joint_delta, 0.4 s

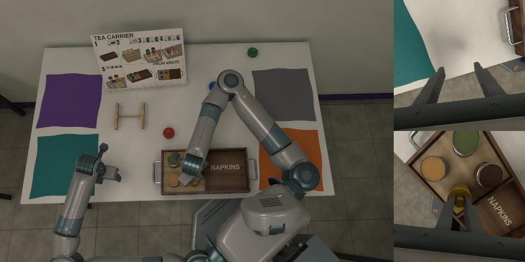R joints 97 8 -88 129 96 -88 117, 351 41 113, 0 0 -100, 8 -100 0, 21. L joints 98 54 -87 108 97 -97 7, 569 315 158, 0 0 -100, -74 -67 0, 67. Torso joints 636. Base. Camera 170 171 1417, 24 -20 -95, -64 -77 0

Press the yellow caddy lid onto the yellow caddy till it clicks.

R501499501500502500501520 B500500500
